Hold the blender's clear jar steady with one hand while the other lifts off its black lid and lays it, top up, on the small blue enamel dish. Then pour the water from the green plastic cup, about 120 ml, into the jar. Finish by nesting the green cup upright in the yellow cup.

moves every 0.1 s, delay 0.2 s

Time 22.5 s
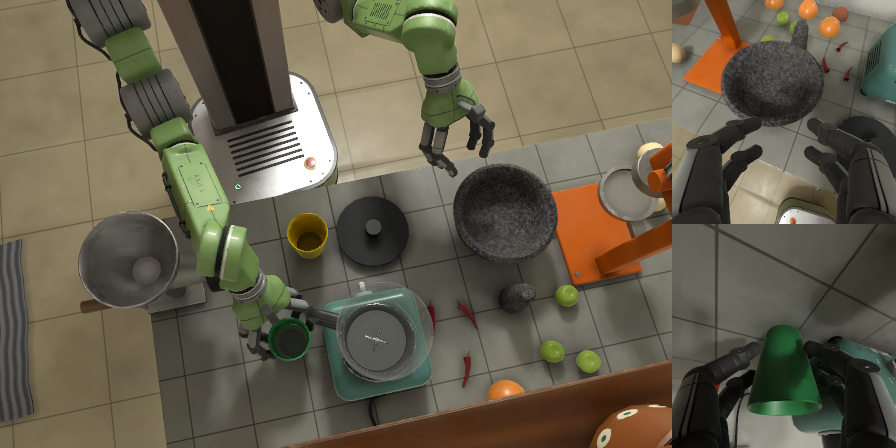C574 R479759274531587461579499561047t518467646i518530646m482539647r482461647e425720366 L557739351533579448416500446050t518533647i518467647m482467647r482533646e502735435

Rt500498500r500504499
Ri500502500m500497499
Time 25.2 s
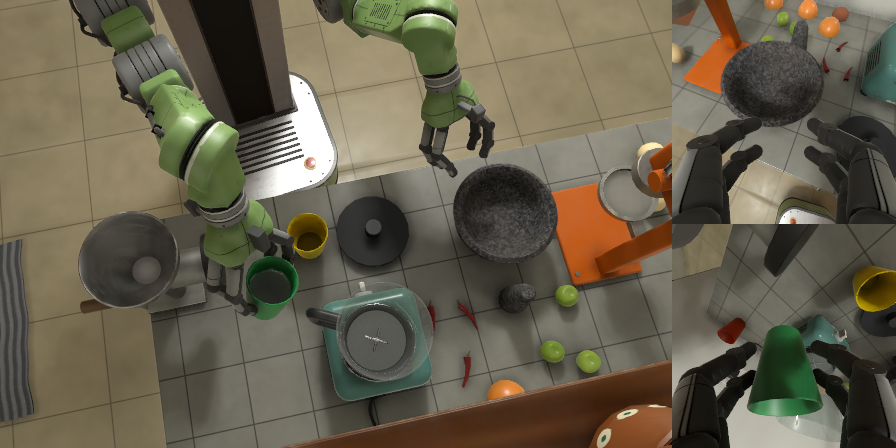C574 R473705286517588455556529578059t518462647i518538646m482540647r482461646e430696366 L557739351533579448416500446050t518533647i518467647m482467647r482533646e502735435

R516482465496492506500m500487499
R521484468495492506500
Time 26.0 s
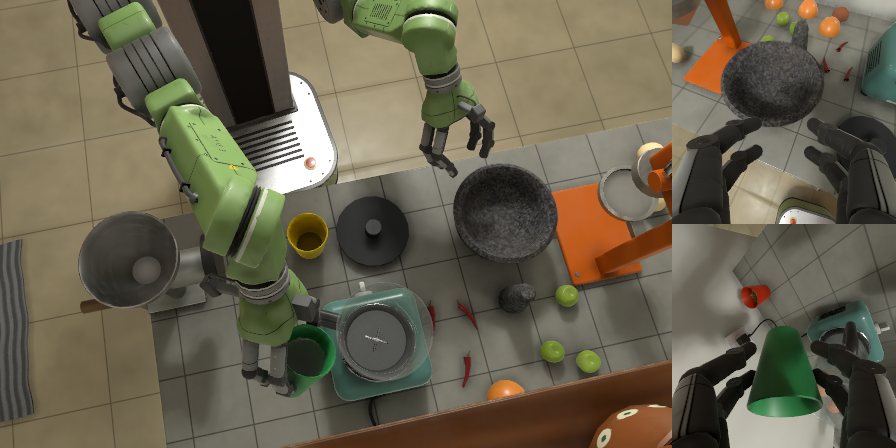C574 R486693261512587452532542585059t518462647i518538646m482539647r482461647e441668351 L557739351533579448416500446050t518533647i518467647m482467647r482533646e502735436

R504499500499499500500
Rm500485498r500513498
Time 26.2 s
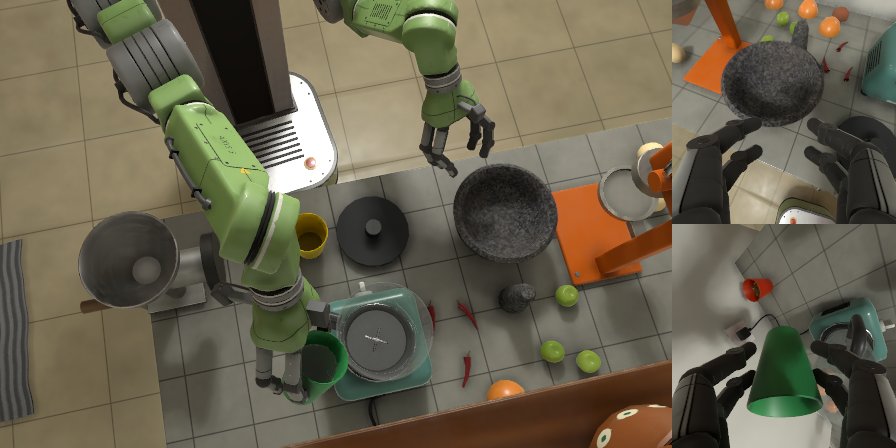C574 R490692258512586451528544585059t518462647i518538646m482539647r482461647e442663351 L557739351533579448416500446050t518533647i518467647m482467647r482533646e502735436

hold
hold
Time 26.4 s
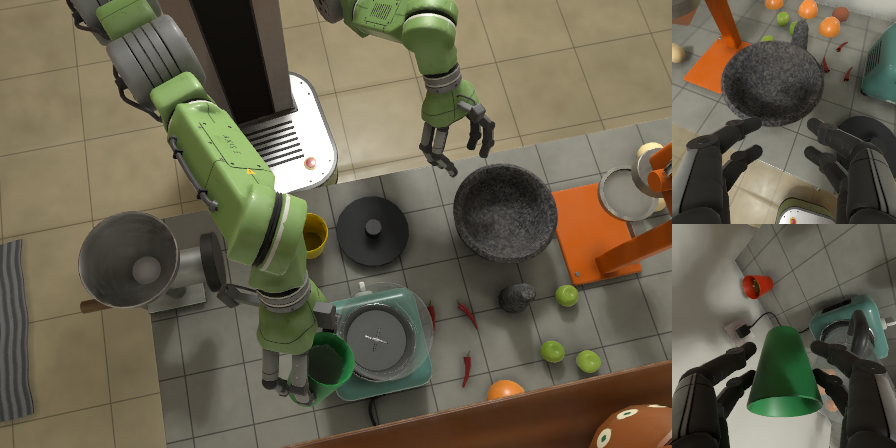C574 R492692258512586451528545585059t518462647i518538646m482539647r482461647e443662351 L557739351533579448416500446050t518533647i518467647m482467647r482533646e502735436

Rm500485497r500514498
hold
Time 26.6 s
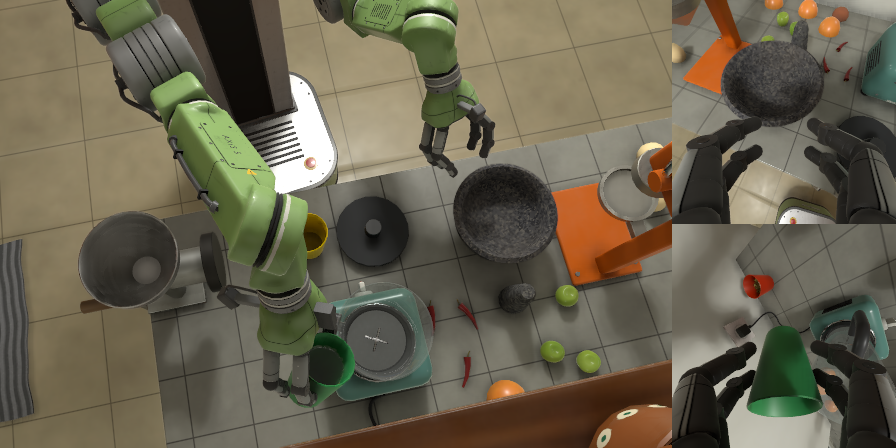C574 R492692258512586451527545585059t518462647i518538646m482539647r482461647e443662351 L557739351533579448416500446050t518533647i518467647m482467647r482533646e502735436

Rm500484497
hold
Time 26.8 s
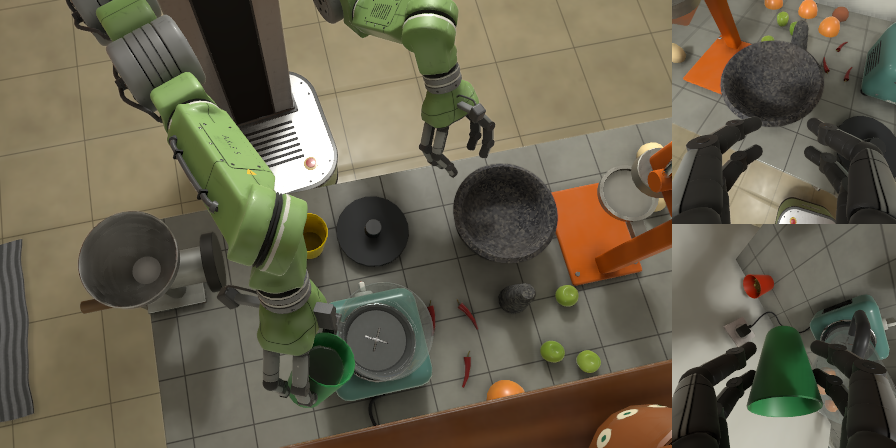C574 R492692258513586451527545585059t518462647i518538646m482539647r482461647e443662351 L557739351533579448416500446050t518533647i518467647m482467647r482533646e502735436

hold
Rr500515498
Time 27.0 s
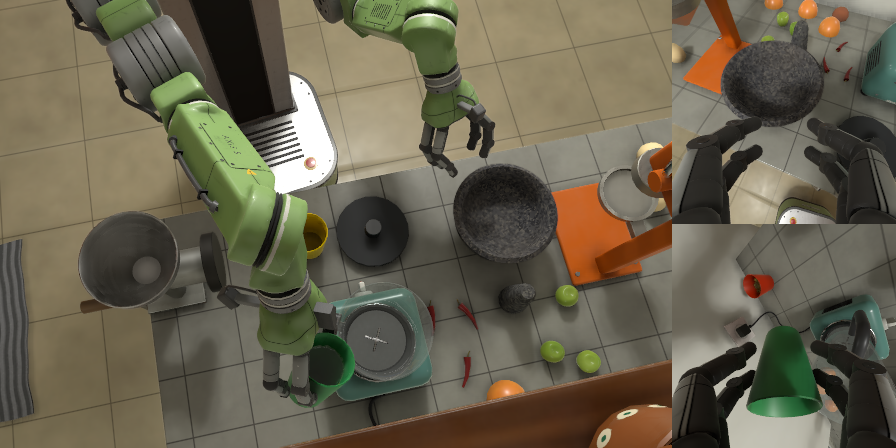C574 R492692258513586451527545585059t518462647i518538646m482539646r482461647e443662351 L557739351533579448416500446050t518533647i518467647m482467647r482533646e502735436

hold
hold
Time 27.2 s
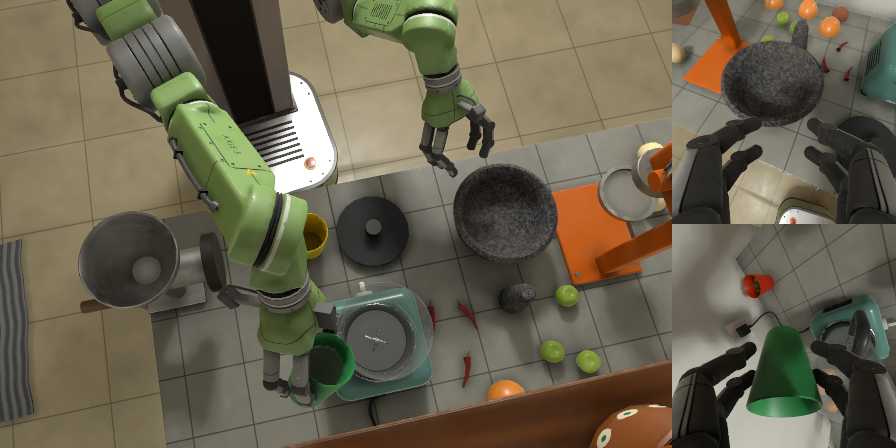C574 R492692258513586451527545585059t518462647i518538646m482539646r482461647e443662351 L557739351533579448416500446050t518533647i518467647m482467647r482533646e502735436

Rm500484498
Rr500516498
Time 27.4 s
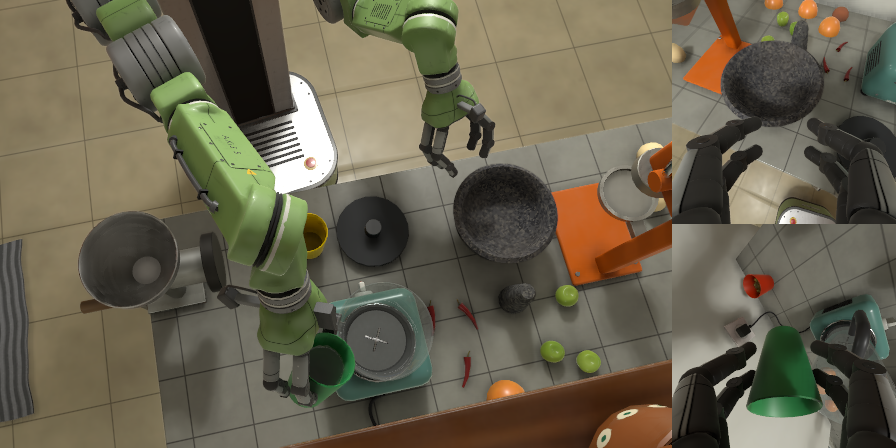C574 R492692258513586451527545585059t518462647i518538646m482539646r482461647e443662351 L557739351533579448416500446050t518533647i518467647m482467647r482533646e502735436

R499498503499501501500m500483497
R501497504498501502500
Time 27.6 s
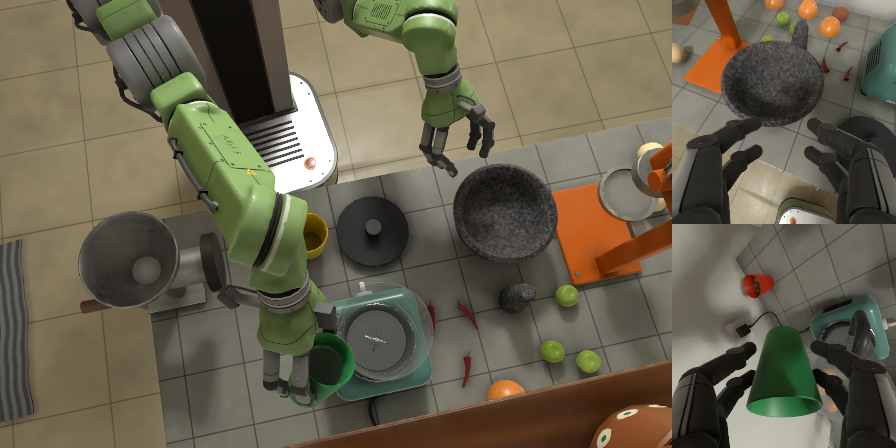C574 R492692258513586451527545585059t518462647i518538646m482539646r482461647e443662351 L557739351533579448416500446050t518533647i518467647m482467647r482533646e502735436

R504495507496501505500
R507493510493501508500
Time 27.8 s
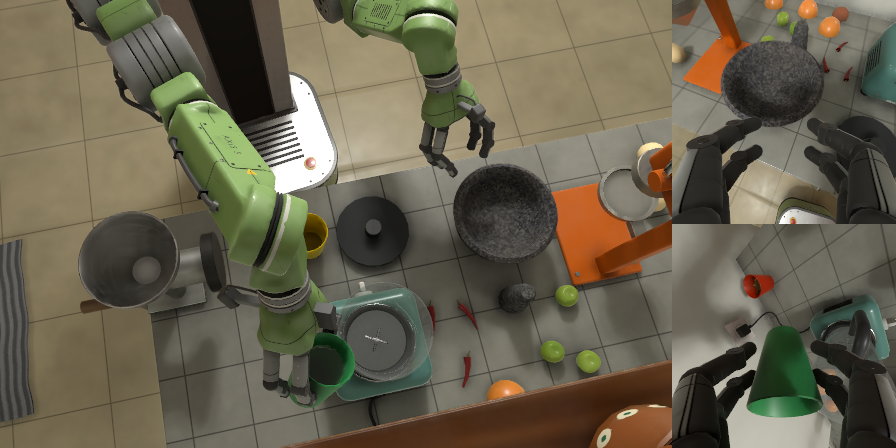C574 R492692258512586450528545585059t518462647i518538646m482539647r482461647e443662351 L557739351533579448416500446050t518533647i518467647m482467647r482533646e502735436

R509492512491501512500m500482497r500516497
R511492513490502514500
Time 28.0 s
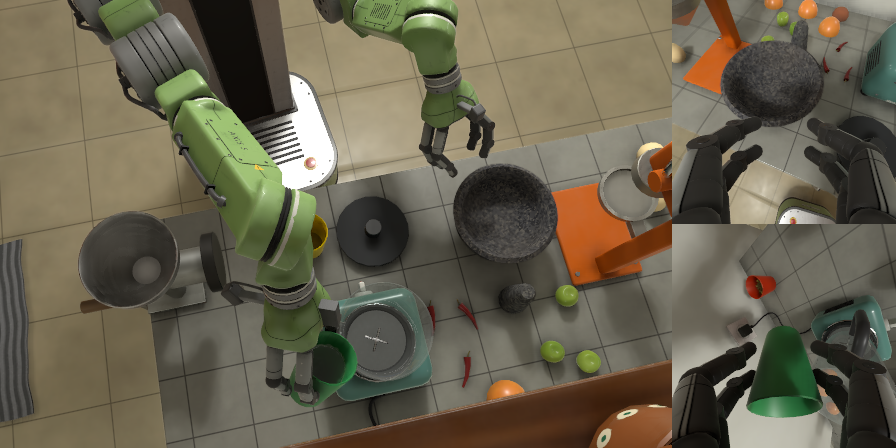C574 R493691258509585448527548584059t518462647i518538646m482539646r482461647e445662352 L557739351533579448416500446050t518533647i518467647m482467647r482533646e502735436

R510492512489502515500r500517497
R508494511488501514500
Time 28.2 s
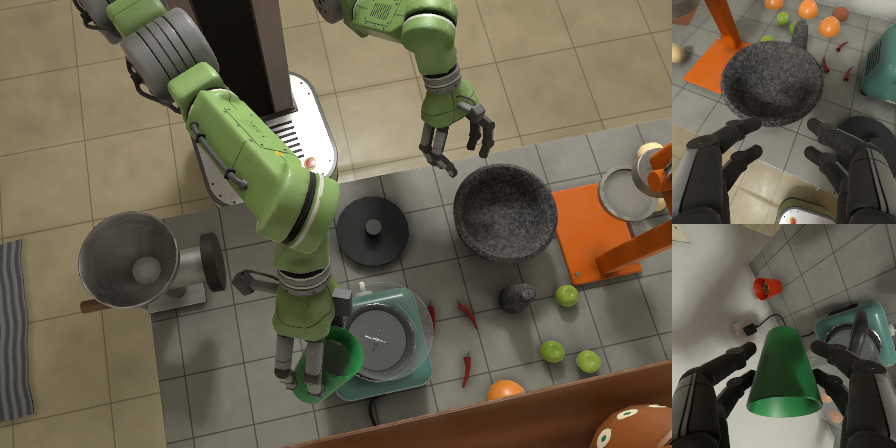C574 R494690260505583444525553581059t518462647i518538646m482539646r482461647e448663354 L557739351533579448416500446050t518533647i518467647m482467647r482533646e502735436

R505496508488501513500e514506514
R503497506488500513500m500481497e512507512
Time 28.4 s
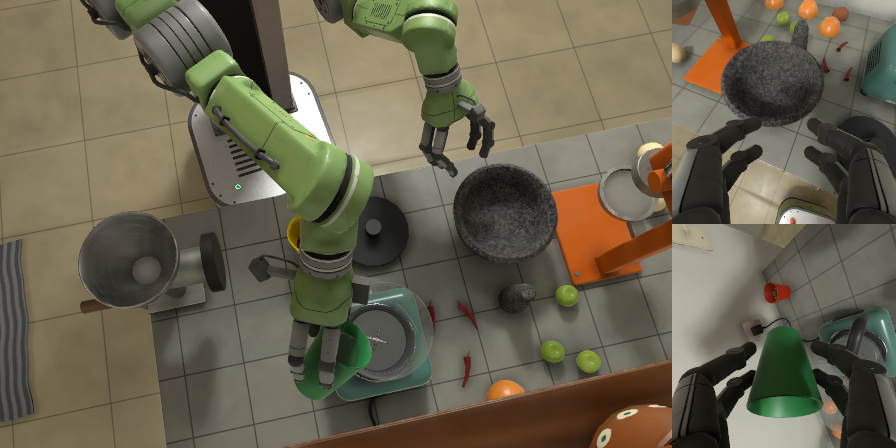C574 R497688262493577437518563575059t518462647i518538646m482539646r482461647e452662358 L557739351533579448416500446050t518533647i518467647m482467647r482533646e502735436

R501498505489500512500
R500499505490500510500
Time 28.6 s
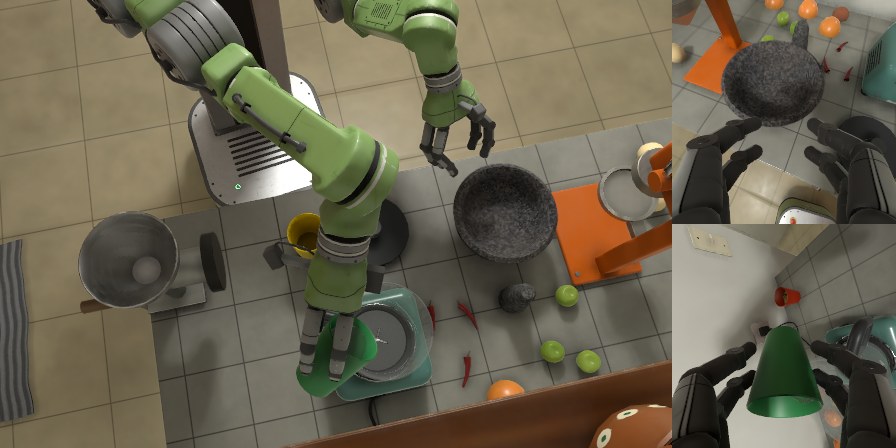C574 R498687264486571431512571570059t518462647i518538646m482539646r482461647e455664361 L557739351533579448416500446050t518533647i518467647m482467647r482533646e502735436

R500498504492500509500r500517497
R499498503493500508500
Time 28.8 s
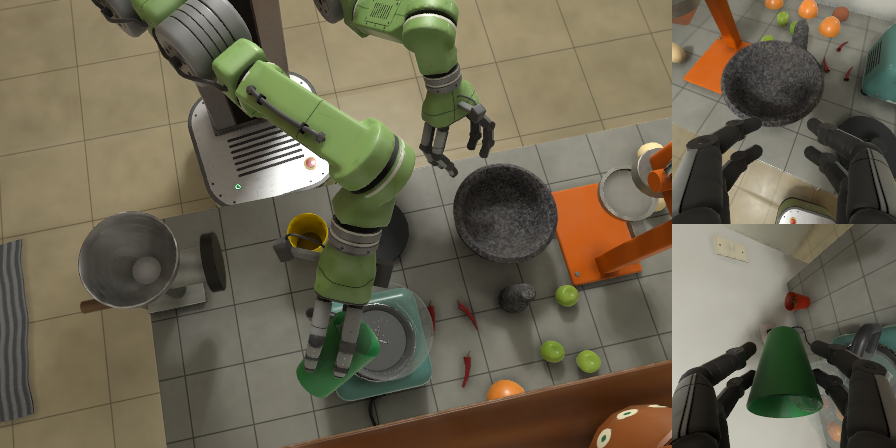C574 R499687264480564425506577564059t518462647i518538646m482539646r482461647e457666363 L557739351533579448416500446050t518533647i518467647m482467647r482533646e502735435

R499497503493500507500m500480497
R499498503493500506500r500518497
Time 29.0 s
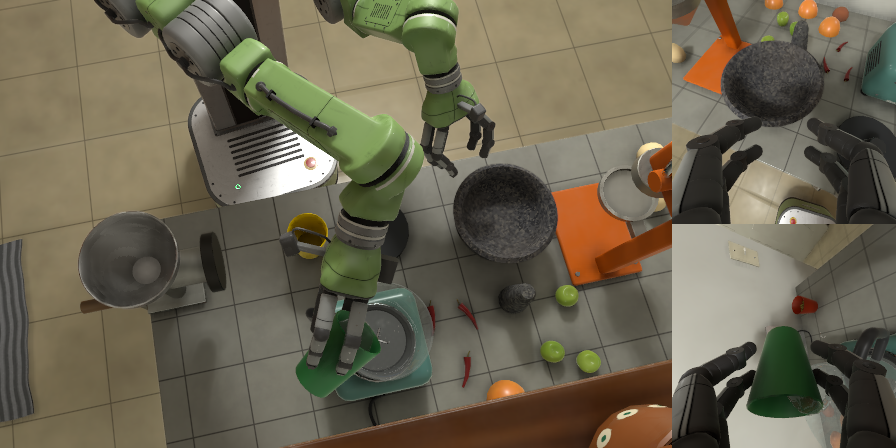C574 R499687265476558422501581559059t518462647i518538646m482539646r482461647e458668365 L557739351533579448416500446050t518533647i518467647m482467647r482533646e502735435

R499497503493501506500
R499497503493501507500
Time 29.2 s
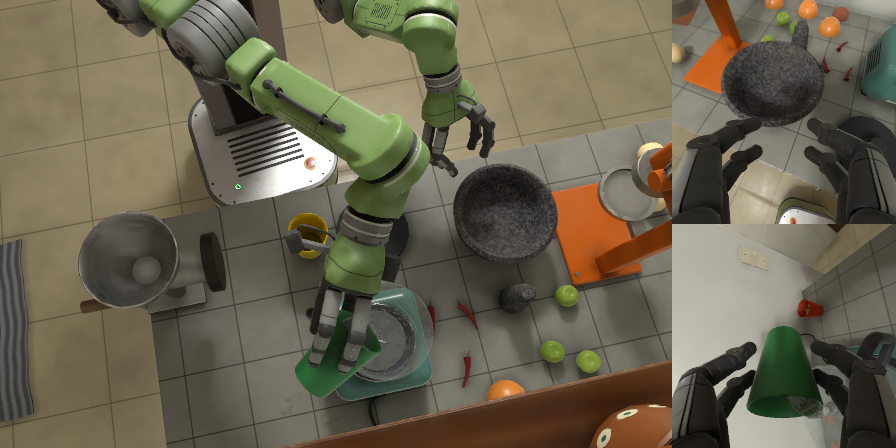C574 R500686265473553419496583555059t518462647i518538646m482539646r482461647e459670366 L557739351533579448416500446050t518533647i518467647m482467647r482533646e502735435

R499497503493500507500
R499498503494500507500
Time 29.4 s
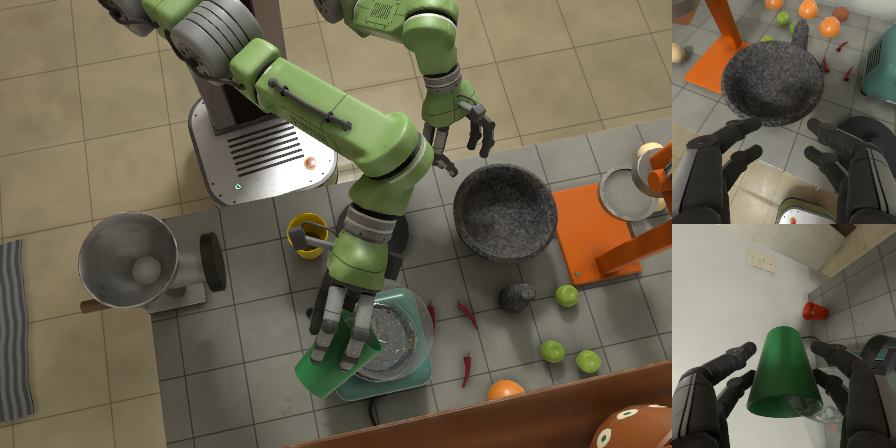C574 R500686265471548417493585551059t518462647i518538646m482539647r482461647e460671366 L557739351533579448416500446050t518533647i518467647m482467647r482533646e502735435

R498498503494500507500m500479497
R499497503493500507500
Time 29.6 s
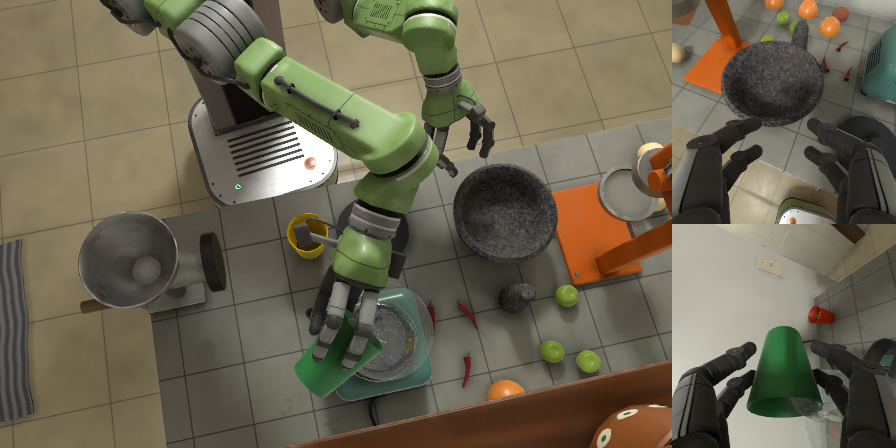C574 R500685265469542415489587547059t518462647i518538646m482539647r482461647e461673367 L557739351533579448416500446050t518533647i518467647m482467647r482533646e502735435

R499498503493500507500r500519497
R499496503493500507500
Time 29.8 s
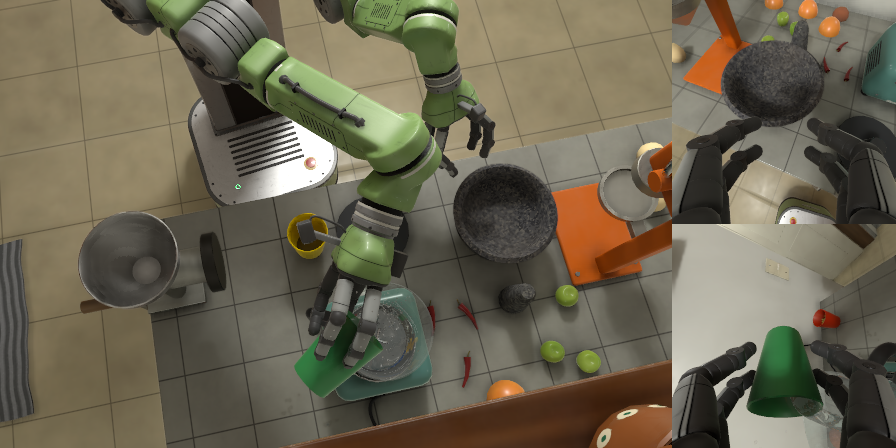C574 R500684265467537413484589544059t518462647i518538646m482539647r482461647e461674368 L557739351533579448416500446050t518533647i518467647m482467647r482533646e502735435

R500497504493500507500m500479496
R501497505492500508500
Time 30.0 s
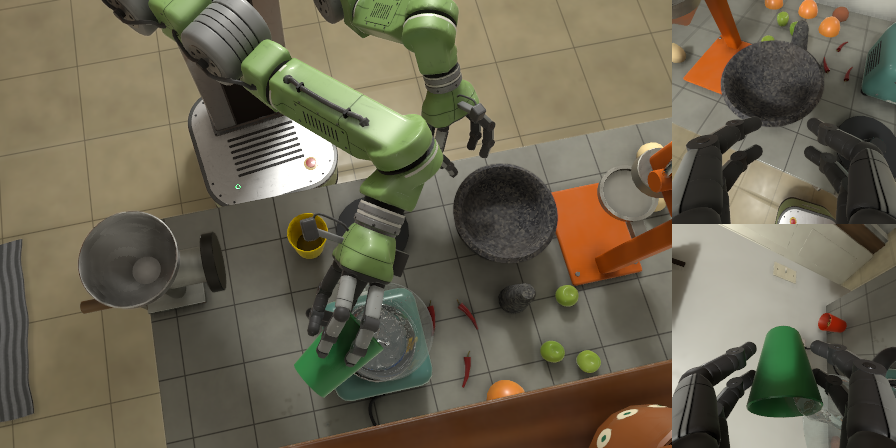C574 R500684266465531411480590539059t518462647i518538646m482539647r482461647e462676369 L557739351533579448416500446050t518533647i518467647m482467647r482533646e502735435

R503497506491500510500
R504496507489500511500
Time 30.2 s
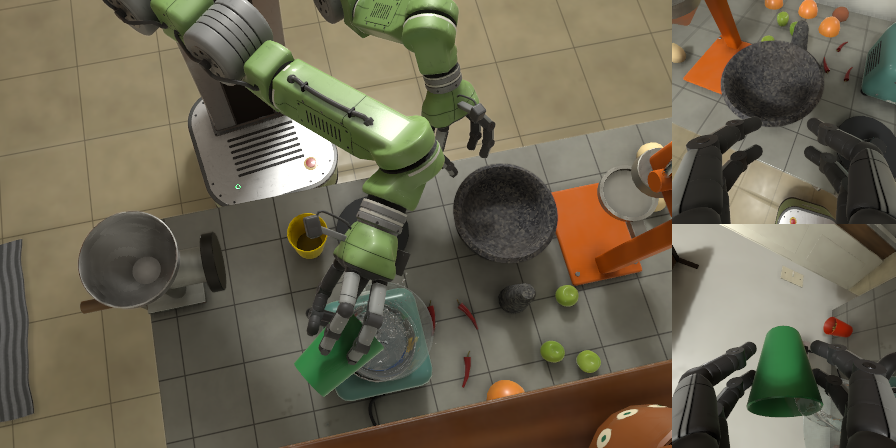C574 R501683266464526410476590536059t518462647i518538646m482539647r482461647e462677370 L557739351533579448416500446050t518533647i518467647m482467647r482533646e502735435

R504495507489500511500m500478496
R503496507491500510500
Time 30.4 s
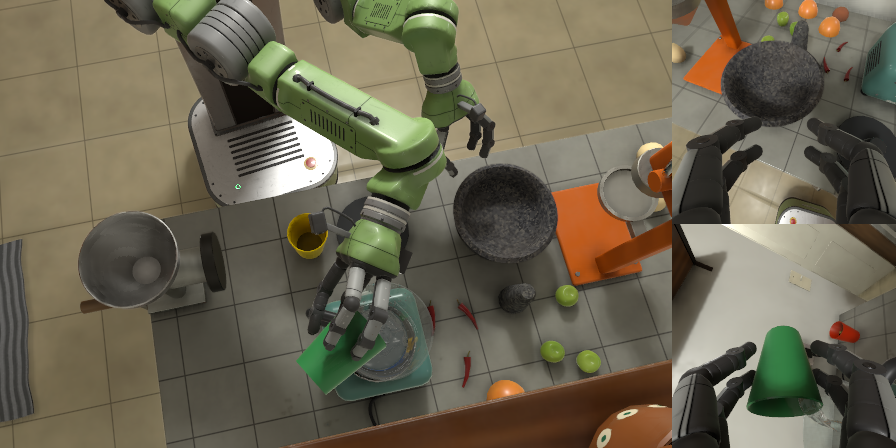C574 R502683267462517409469590529059t518462647i518538646m482539647r482461647e463679370 L557739351533579448416500446050t518533647i518467647m482467647r482533646e502735435

R501496505493500507500r500520497
R500497504495500505500
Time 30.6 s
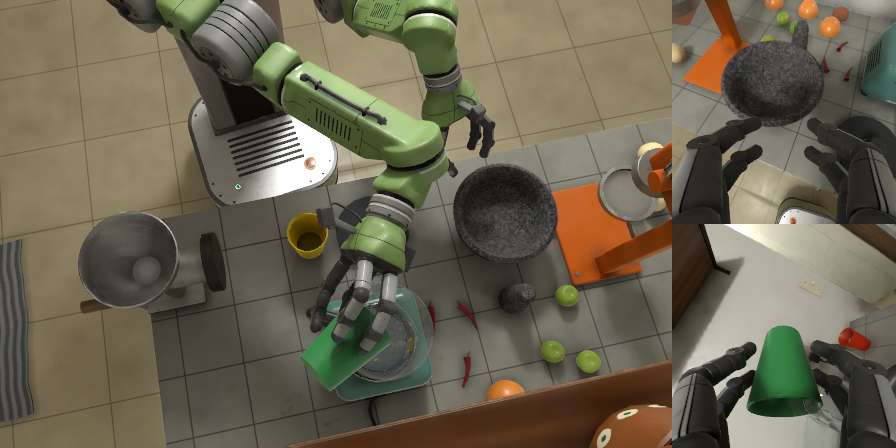C574 R503682268461506408462590522059t518462647i518538646m482539647r482461647e464680371 L557739351533579448416500446050t518533647i518467647m482467647r482533646e502735435

R499498503497500503500
hold
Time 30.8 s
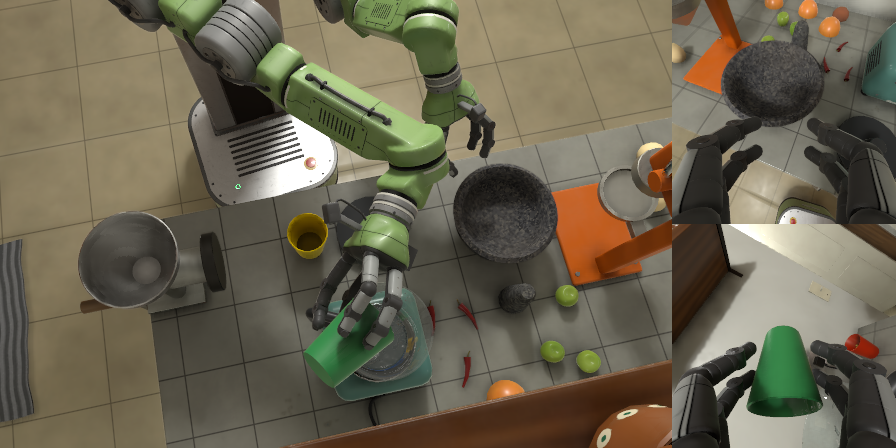C574 R504681269461500408457589518059t518462647i518538646m482539647r482461647e465681372 L557739351533579448416500446050t518533647i518467647m482467647r482533646e502735435

hold
R497499502m500478495r500520496
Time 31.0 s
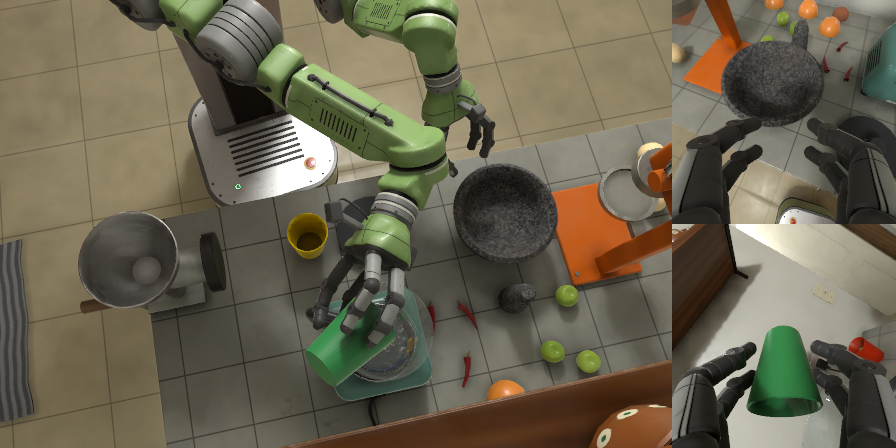C574 R505680269461496408455588516059t518462647i518538646m482539647r482461647e465681372 L557739351533579448416500446050t518533647i518467647m482467647r482533646e502735435

hold
Rm500477495r500521496
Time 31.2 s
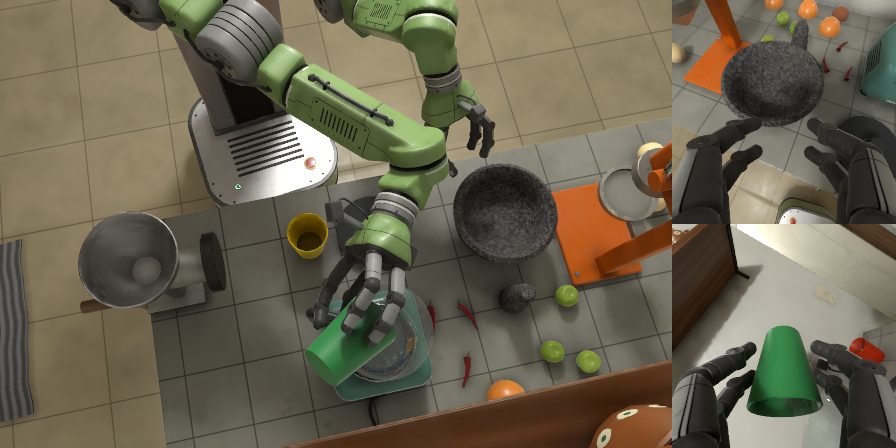C574 R505680269461496408455588515059t518462647i518538646m482539647r482461647e465681372 L557739351533579448416500446050t518533647i518467647m482467647r482533646e502735435

hold
hold
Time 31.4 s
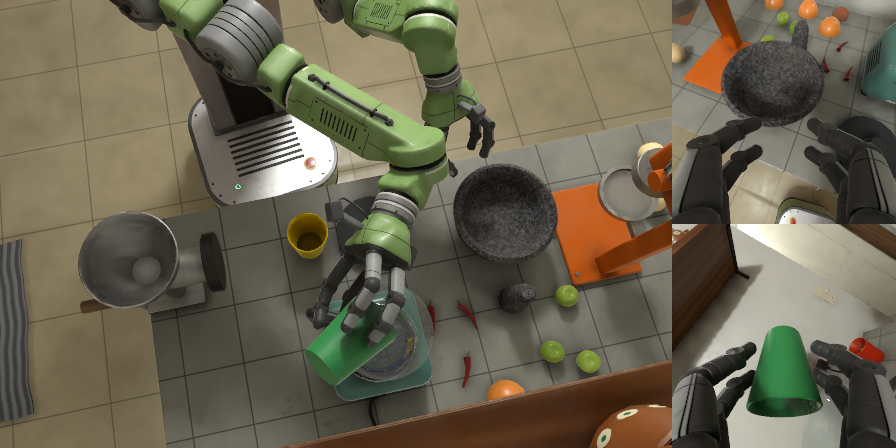C574 R505681269461496408455588515059t518462647i518538646m482538646r482461647e465681372 L557739351533579448416500446050t518533647i518467647m482467647r482533646e502735435

hold
hold
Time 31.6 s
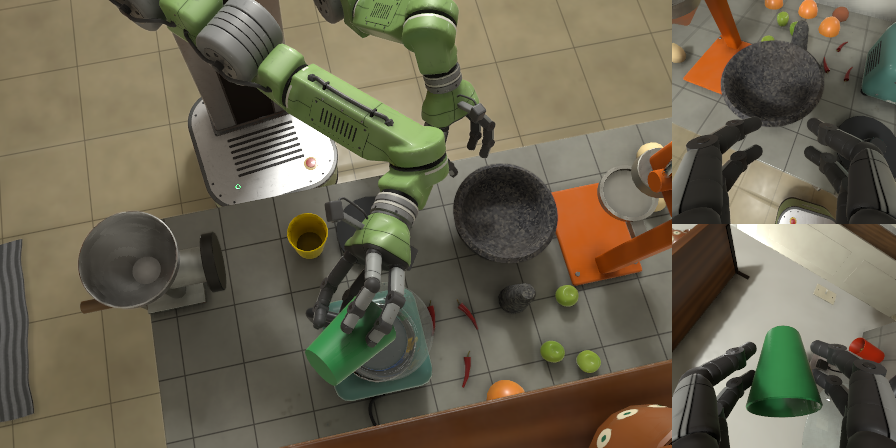C574 R505681269461496408455588515059t518462647i518538646m482538646r482461647e465681372 L557739351533579448416500446050t518533647i518467647m482467647r482533646e502735435

Rr500522496
hold
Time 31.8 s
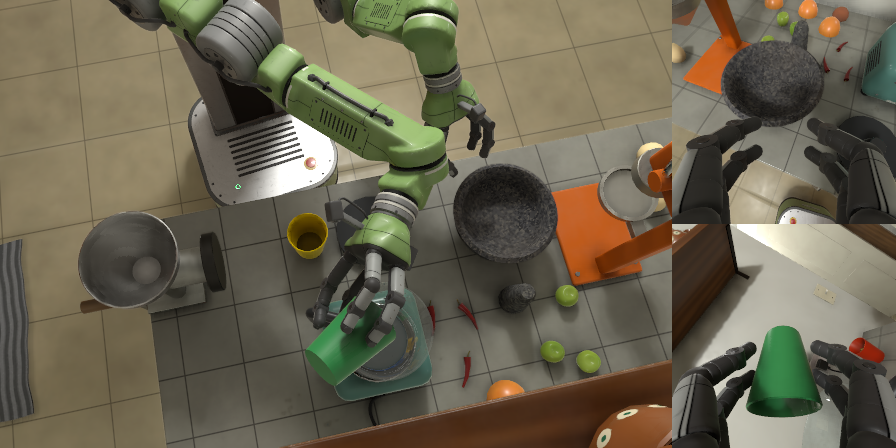C574 R505681269461496408455588515059t518462647i518538646m482538646r482461647e465681372 L557739351533579448416500446050t518533647i518467647m482467647r482533646e502735435

hold
hold
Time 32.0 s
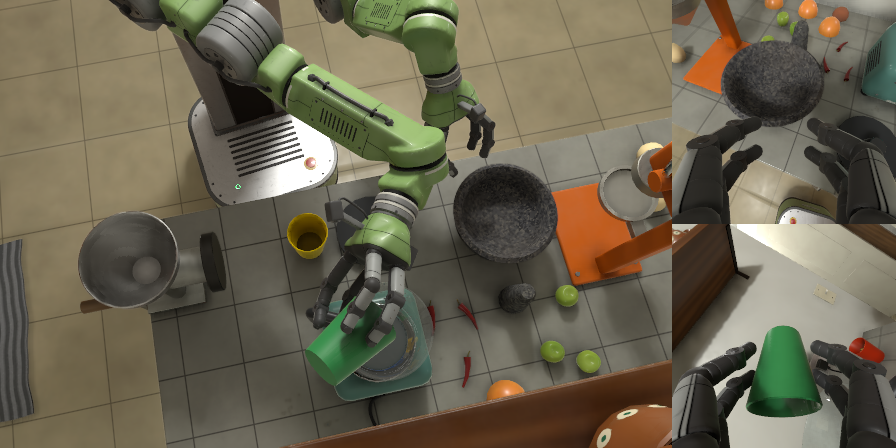C574 R505681269461496408455588515059t518462647i518538646m482538646r482461647e465681372 L557739351533579448416500446050t518533647i518467647m482467647r482533646e502735435

hold
Rr500523496
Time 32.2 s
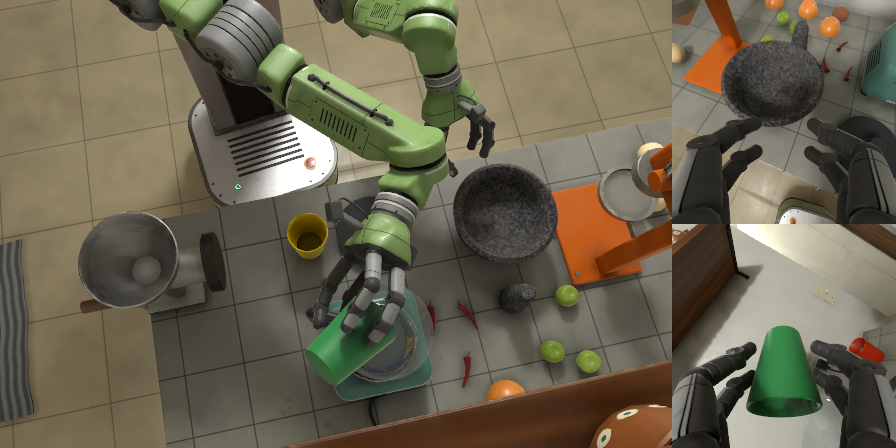C574 R505681269461496408455588515059t518462647i518538646m482538646r482461647e465681372 L557739351533579448416500446050t518533647i518467647m482467647r482533646e502735435

hold
hold
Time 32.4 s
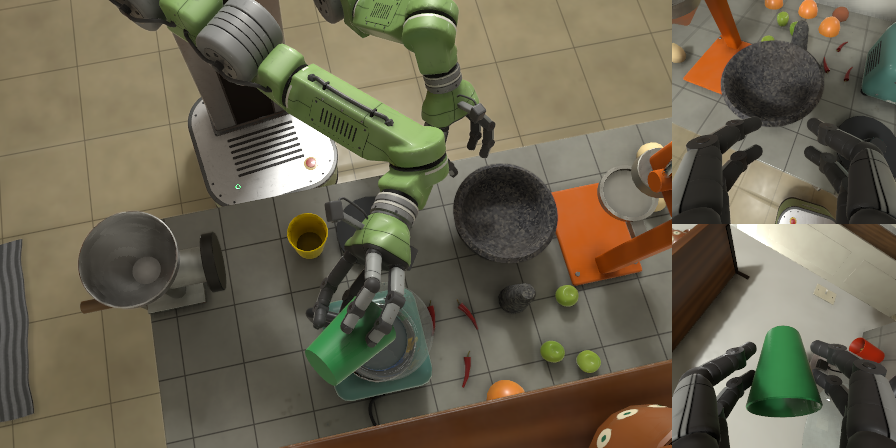C574 R505681269461496408455588515059t518462647i518538646m482538646r482461647e465681372 L557739351533579448416500446050t518533647i518467647m482467647r482533646e502735435

hold
R496499504500500498500
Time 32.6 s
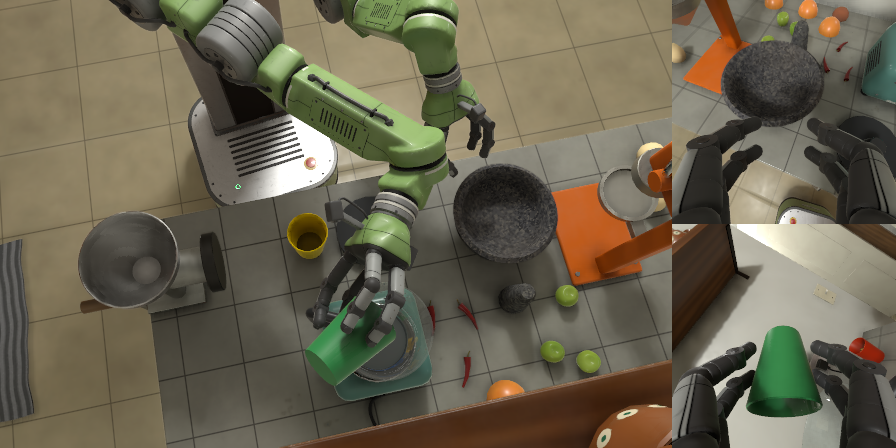C574 R505681269461496408455588515059t518462647i518538646m482538646r482461647e465681372 L557739351533579448416500446050t518533647i518467647m482467647r482533646e502735435

R495499508502501496500
R494500514503501494500
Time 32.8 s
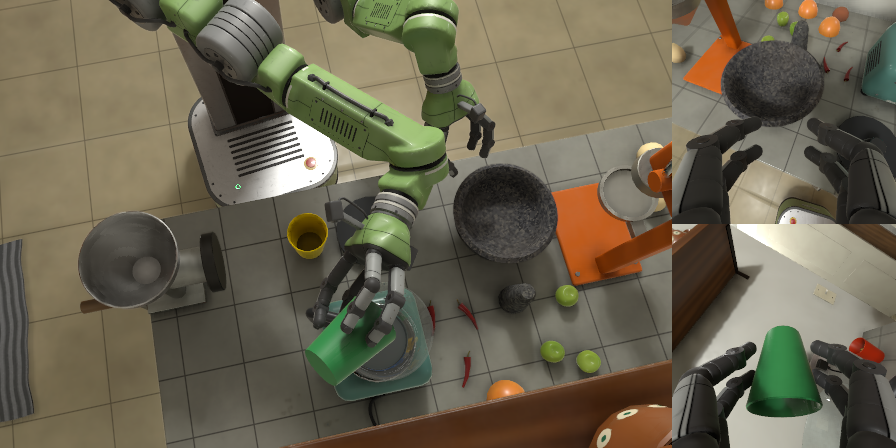C574 R505681269461496408455588515059t518462647i518538646m482538646r482461647e465681372 L557739351533579448416500446050t518533647i518467647m482467647r482533646e502735435

R493499519505502492500r500524495
R491502524507503488500
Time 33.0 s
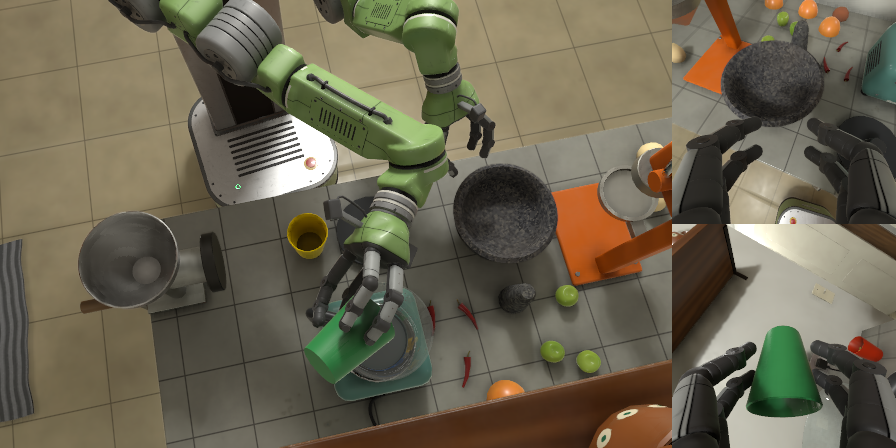C574 R504681270461498408457589517059t518462647i518538646m482538646r482461647e465683373 L557739351533579448416500446050t518533647i518467647m482467647r482533646e502735435

R489501527508504485500
R489504529509504484500e496505511
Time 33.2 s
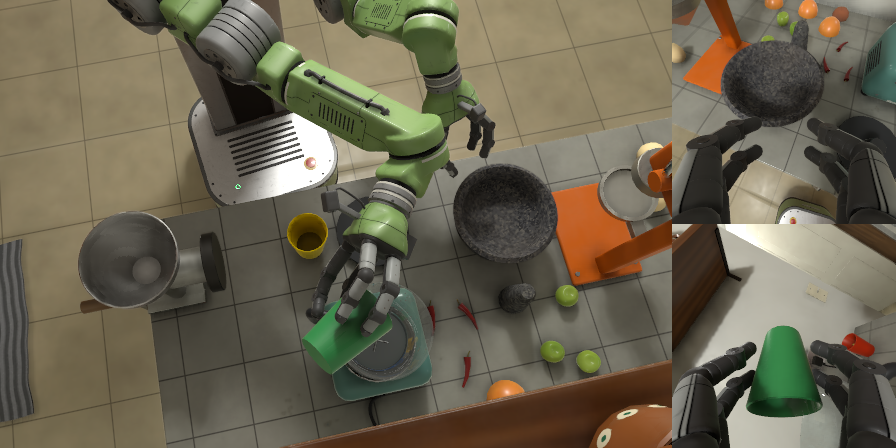C574 R503681274460503408462590520059t518462647i518538646m482538646r482461647e464686375 L557739351533579448416500446050t518533647i518467647m482467647r482533646e502735435

R489506529509504484500e495501511 Le500499500
R489508527510504484500e495502509
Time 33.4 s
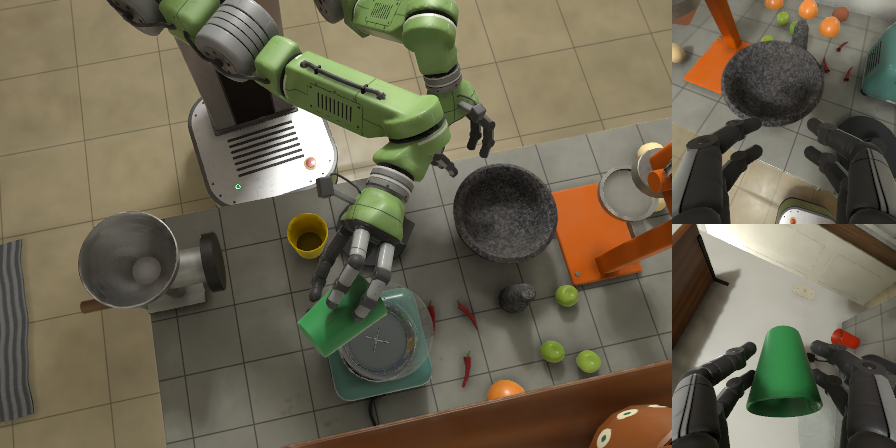C574 R501682279459513410472592526060t518462647i518538646m482538646r482461646e463688377 L557739351533579448416500446050t518533647i518467647m482467647r482533646e502735435

R489511526510504483500m500477495r500525495e495504507
R490512524510505483500e495504505
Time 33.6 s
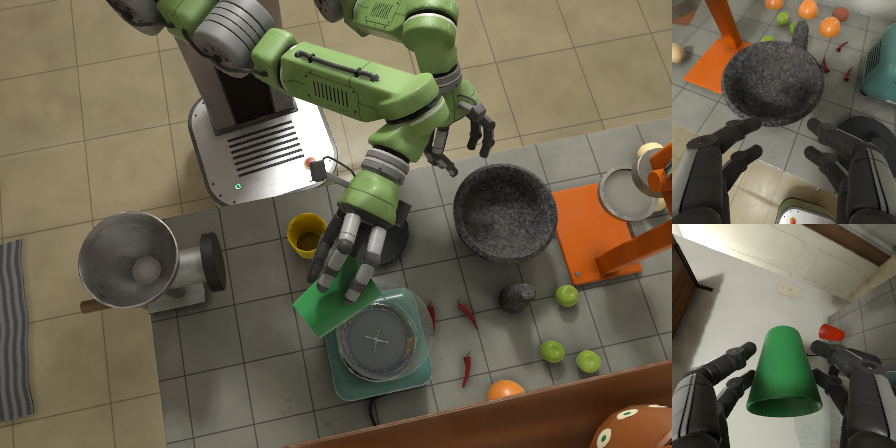C574 R499683285459523412483593532060t518462647i518538646m482538646r482461646e462689380 L557738351533579448416500446050t518533647i518467647m482467647r482533646e502734436

R491513523510505483500e494503504
R491515522510505483500e493504503
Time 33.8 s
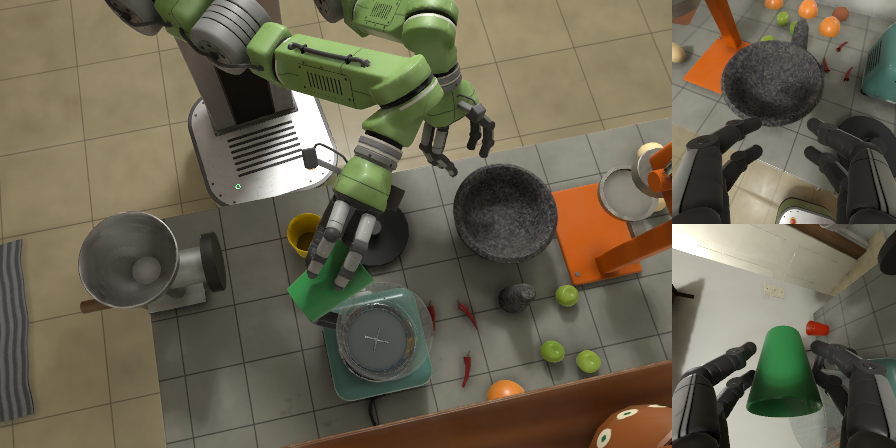C574 R498686290460534415494592539060t518462647i518538646m482538646r482461646e460690382 L557739351533579448416500446050t518533647i518467647m482467647r482533646e502735435

R491516521510504484500e491505503
R490518519510504484500e490506502
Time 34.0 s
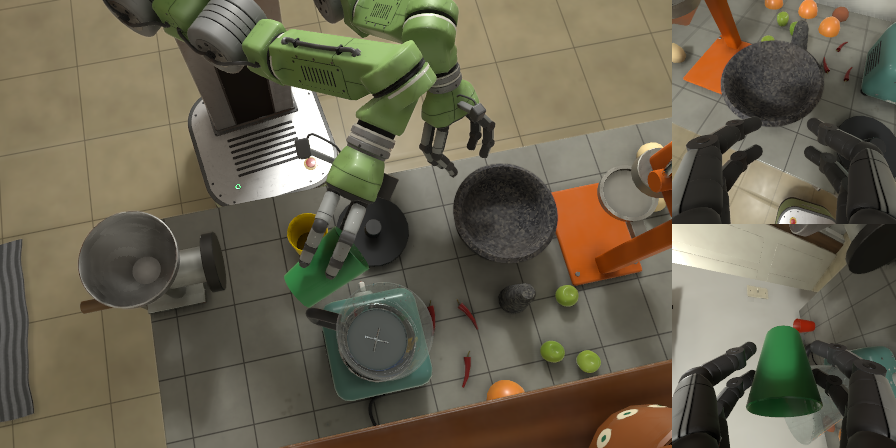C574 R496689295462544419506589545060t518462647i518538646m482538646r482461646e459691383 L557739351533579448416500446050t518533647i518467647m482467647r482533646e502735435

R491519518510504483500m500476495e488507501
R491520517510504483500
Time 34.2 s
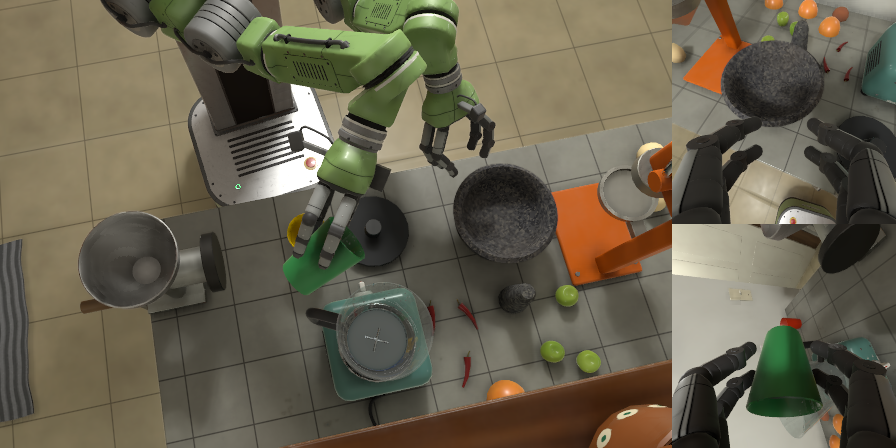C574 R495692298465552422515585550060t518462647i518538646m482538646r482461646e457693384 L557739351533579448416500446050t518533647i518467647m482467647r482533646e502735435

R491520516510504484500r500526495
R491521515510504484500
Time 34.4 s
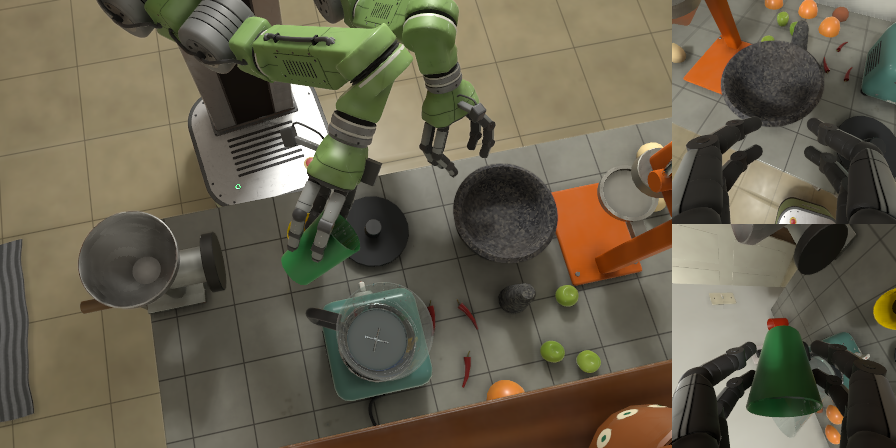C574 R493697303471563428528578556060t518462647i518538646m482538646r482461646e454695384 L557739351533579448416500446050t518533647i518467647m482467647r482533646e502735435

R492522515510504483500
R491523514510504483500
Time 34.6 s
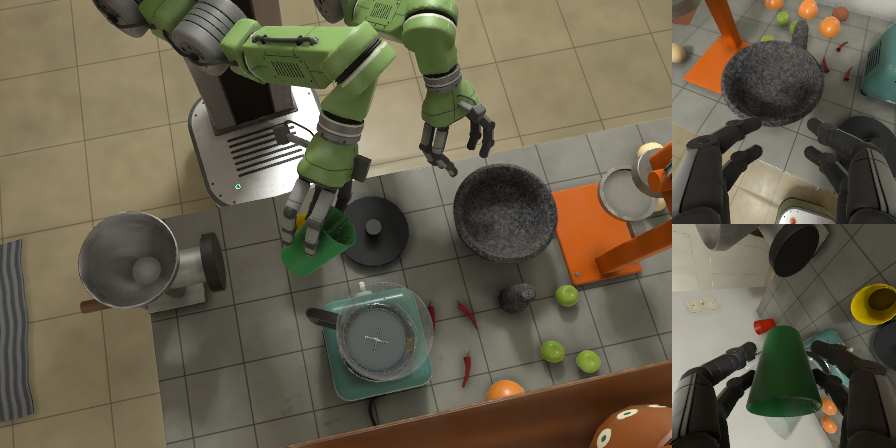C574 R492701306477571433538570560060t518462647i518538646m482538646r482461647e451697385 L557739351533579448416500446050t518533647i518467647m482467647r482533646e502735435

R491523513510504484500
R491524512510504484500
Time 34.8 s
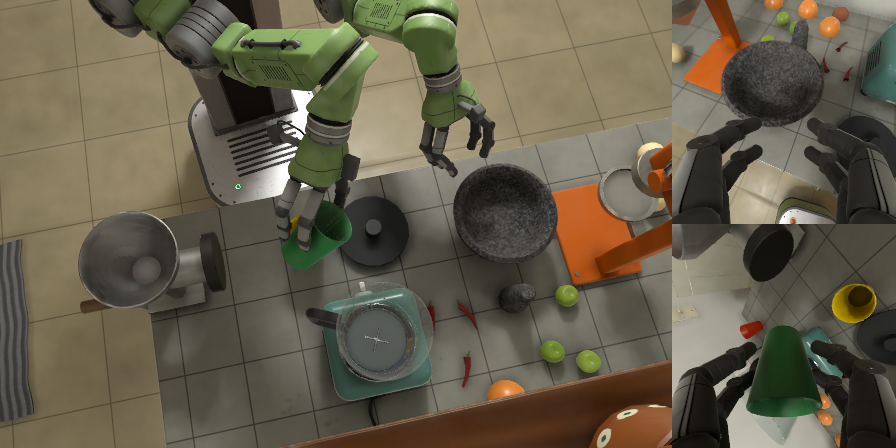C574 R491706309484577439548560564060t518462647i518538646m482538646r482461647e448700385 L557739351533579448416500446050t518533647i518467647m482467647r482533646e502735435

R492524512510504484500
R492525511510504484500
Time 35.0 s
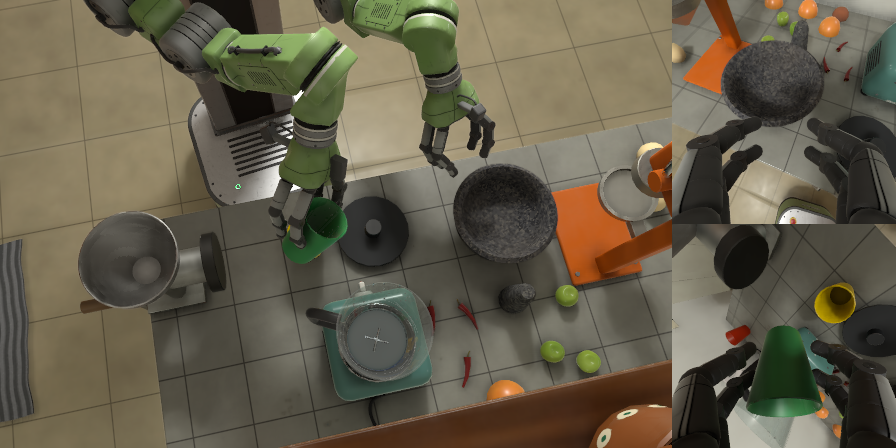C574 R490710311490582443554552566060t518462647i518538646m482538646r482461647e444704385 L557739351533579448416500446050t518533647i518467647m482467647r482533646e502735435

R492524511510504484500r500527494
R492523511510503484500
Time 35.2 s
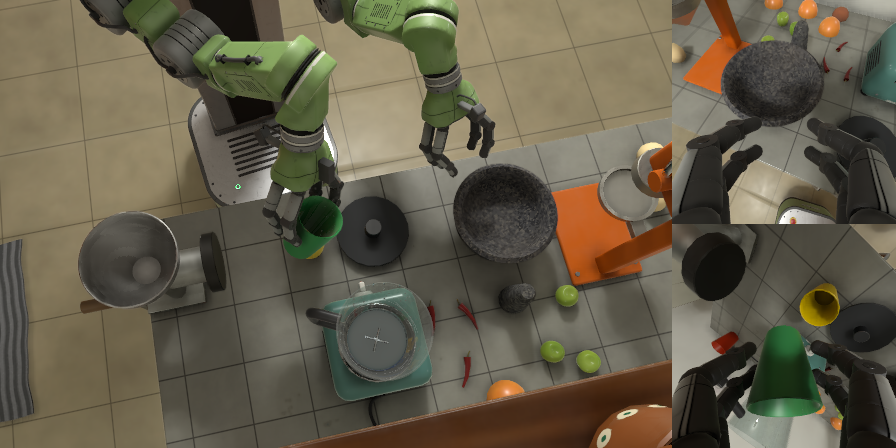C574 R488717315500587451563538568060t518462647i518538646m482538646r482461647e440708385 L557739351533579448416500446050t518533647i518467647m482467647r482533646e502735435

R492522510509503484500
R493519509508503486500
